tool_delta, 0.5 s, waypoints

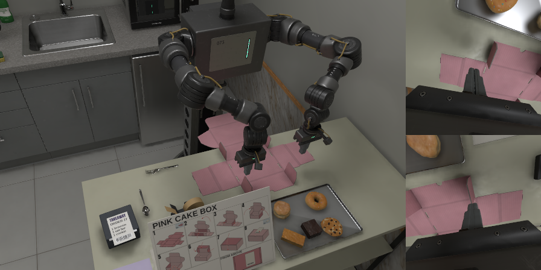R 230 1073 851, 0 100 0, -92 0 -40, 0. L 479 1065 967, 0 100 0, -92 0 -40, 0. Base. Camera 1194, 3 71 70, 100 -5 0

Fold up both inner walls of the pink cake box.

R468624481500499500500 L475413489500500500505 B500500500
